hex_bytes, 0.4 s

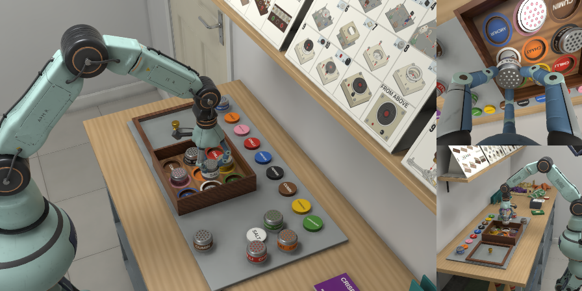R -75 1059 1243, 0 100 1, 45 0 89, 43, tips 0 -30 146, 25 14 146, -26 15 146. Base. Camera 2052, -3 62 78, 100 5 0

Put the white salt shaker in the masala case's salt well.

8017FD93F800800800CCC800800800800800800800800800800800800
